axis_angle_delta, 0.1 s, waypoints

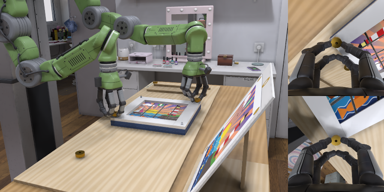R 396 -158 61, 0 0 -100, 88 -48 0, 20, tips 18 -17 147, 18 18 146, -18 6 143, -18 -6 142. L 632 112 59, 0 0 -100, -66 -75 0, 19, tips 18 18 146, 18 -17 146, -18 -6 143, -18 6 143. Base. Camera 851 -983 400, -35 89 -29, 93 36 -3

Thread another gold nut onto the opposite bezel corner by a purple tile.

right position: 0.0 0.0 0.0; rotation: 0.15 0.01 0.99 0.3; gripper: 0.5; thumb: 0.0 0.5 -0.2; index: 0.0 -1.0 -0.3; middle: 0.0 -0.3 -0.1; ring: 0.0 0.3 -0.1
left position: 0.1 0.0 0.0; rotation: 0.28 -0.37 0.88 0.5; gripper: 0.4; thumb: 0.0 -0.6 -0.2; index: -0.1 0.9 -0.3; middle: 0.0 0.3 -0.1; ring: 0.0 -0.3 -0.1
base: 0.0 0.0 0.0
